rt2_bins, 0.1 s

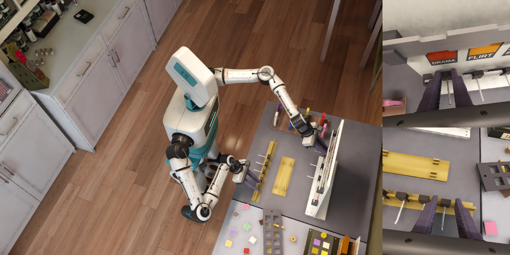R 427 -146 61, 62 0 -78, -1 -100 0, 36. L 724 81 208, 62 -1 -78, -2 -100 0, 21. Base. Camera 590 -928 1897, -29 47 -83, 93 35 -13

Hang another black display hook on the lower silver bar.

0 129 128 125 128 128 128 226 128 128 125 128 128 128 224 128 128 128
